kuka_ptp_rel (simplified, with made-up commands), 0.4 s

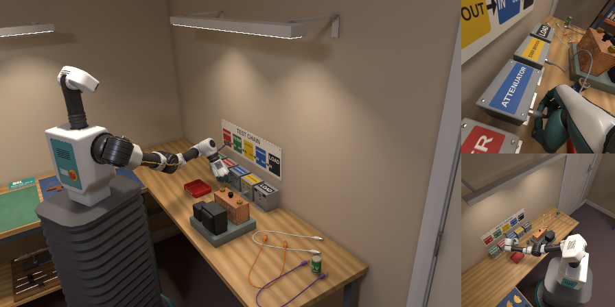R joints 54 -7 30 -34 -90 137, 623 -251 43, 34 0 -94, -52 -83 -19, 1, tips 15 36 105, 18 58 107, 6 45 62, -10 43 55, -22 42 50. Torso joints 363. Base. Camera -800 -1256 997, 75 51 -41, 54 -84 -6

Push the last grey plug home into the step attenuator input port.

PTP_REL {A1 -3.38, A2 -0.27, A3 6.06, A4 -1.05, A5 -0.75, A6 -3.59}
GRIP(0.0)
